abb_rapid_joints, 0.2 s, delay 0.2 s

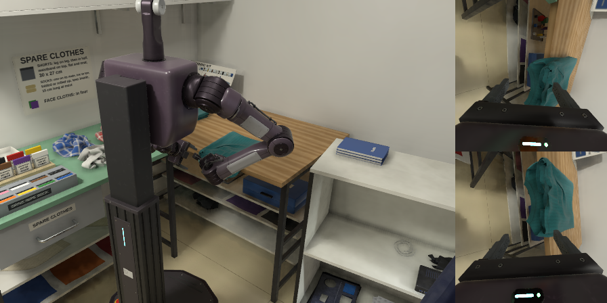R joints 44 41 -131 116 72 -49 -33, 355 -87 836, 77 22 -59, 62 -10 78, 93. L joints 64 31 -146 115 69 -68 -27, 386 106 836, 77 -8 -64, 63 -10 77, 93. Torso joints 791. Base. Camera -934 -870 1661, 78 45 -43, 51 -86 2
T_ROB_R: MoveAbsJ [44.3,40.7,-130.5,115.9,71.9,-48.7,-32.9], vmax, fine, tool0;
T_ROB_R: g_MoveTo 93.2;
T_ROB_L: MoveAbsJ [63.6,31.0,-146.1,114.7,69.3,-68.4,-26.9], vmax, fine, tool0;
T_ROB_L: g_MoveTo 92.6;
Set_torso [790.5];
Set_base [0.0,0.0,0.0];

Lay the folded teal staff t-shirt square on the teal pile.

T_ROB_R: MoveAbsJ [31.2,34.9,-122.6,100.9,81.2,-36.0,-42.3], vmax, fine, tool0;
T_ROB_R: g_MoveTo 99.2;
T_ROB_L: MoveAbsJ [41.0,32.2,-130.0,99.3,84.1,-48.2,-46.0], vmax, fine, tool0;
T_ROB_L: g_MoveTo 99.6;
Set_base [0.3,0.0,0.0];
